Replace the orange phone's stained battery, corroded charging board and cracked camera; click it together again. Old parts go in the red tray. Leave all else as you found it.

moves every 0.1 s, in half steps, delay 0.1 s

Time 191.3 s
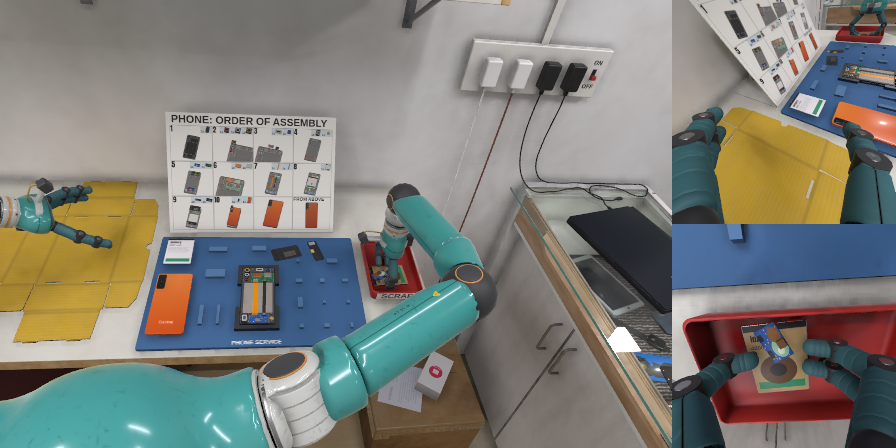C541 R555709448500600500491500600041t500467629i512526631m488526631e572641376 L391674438565551556556518419126t500575645i512426647m488426647e314645341

hold
Rt500503500
Rt500503499i500498499m500498499
Rt500503499
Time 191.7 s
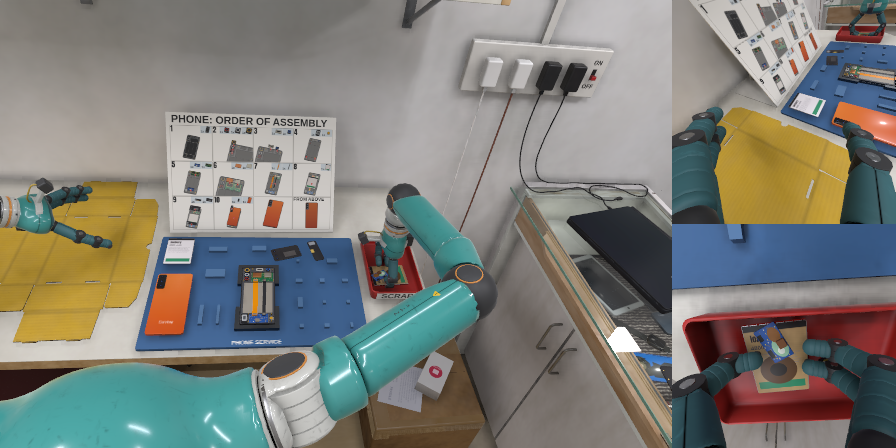C541 R555709448500600500491500600038t500471629i512526631m488526630e572641376 L391674438565551556556518419126t500575645i512426647m488426647e314645341

Rt500503499
Rt500501501i500501501m500501501
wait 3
R500480500
R499460501t500496500i500504500m500505500
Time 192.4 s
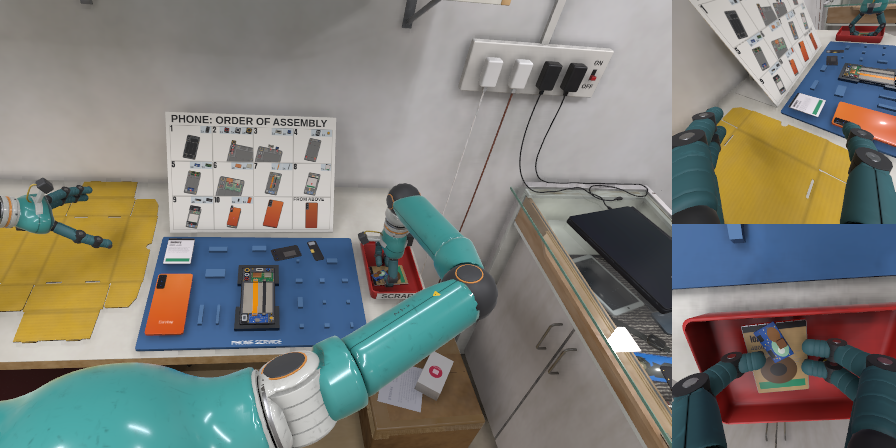C541 R555709448500600500491500600035t500473630i512525631m488525631e572641376 L391674438565551556556518419126t500575645i512426647m488426647e314645341

R490448501500502500500t500491504i500510505m500511505
R477448500500506500500
R450462501500518500500e490486510
R424482503500530500500m500502501
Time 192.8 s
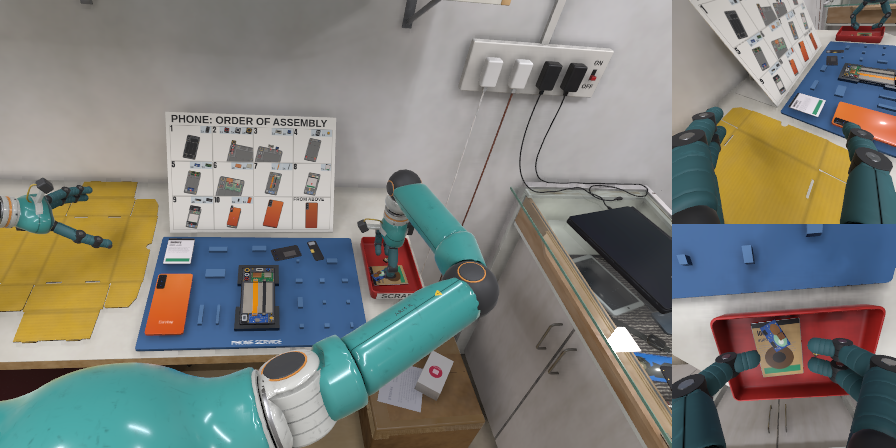C541 R552698448500600501495499600052t500465633i512534635m488535635e571638376 L391674438565551556556518419126t500575645i512426647m488426647e314645341

R407494503500536500500t500499501i500501500
R398500503500538500500
R398498503500538500500
R398500503500538500500t500499500
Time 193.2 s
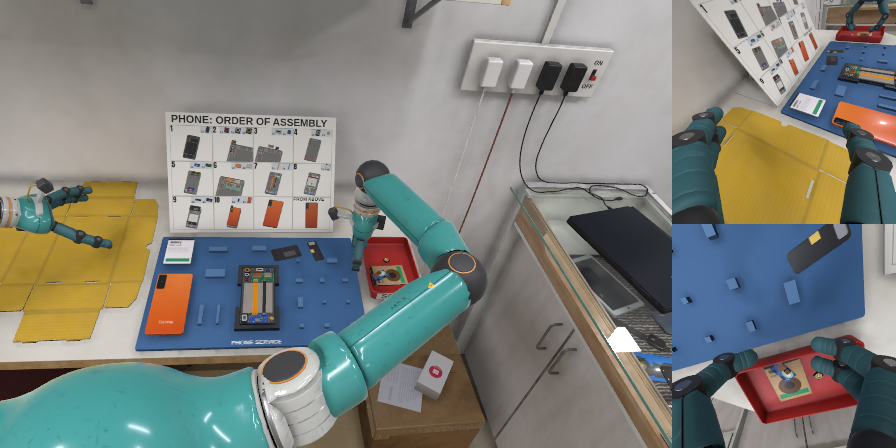C541 R531697449500600501522499598054t500464634i512535636m488536636e566640384 L391674438565551556556518419126t500575645i512426647m488426647e314645341

R398500503500538500500
R397500501501538501500
R398500503501538501500e452508545
R398500503499538501500e445506547
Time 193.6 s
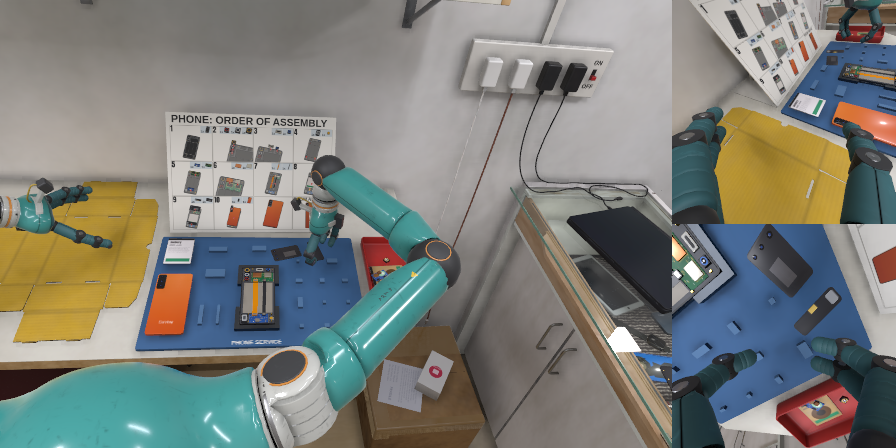C541 R508697450501600501549498587055t500463634i512535636m488536636e556643394 L391674438565551556556518419126t500575645i512426647m488426647e314645341

R398500503499538501500e436504546
R397500501500538500500
R398500503501538501500
R400506501500538500500
